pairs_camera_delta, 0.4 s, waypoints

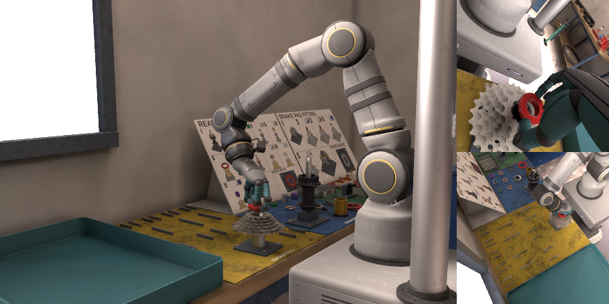R 63 126 987, 4 99 14, 39 12 -91, 22, tips 13 15 90, 14 63 91, 5 38 53. Camera 1147, -1 -99 -13

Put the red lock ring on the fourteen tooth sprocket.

position x=+1 y=+4 z=+4 rotation rx=+0.2 ry=-1.8 rz=-0.2 grip=-15 thumb thumb_x=+0 thumb_y=+4 thumb_z=-1 index index_x=+1 index_y=-5 index_z=-1 middle middle_x=+0 middle_y=+0 middle_z=+0
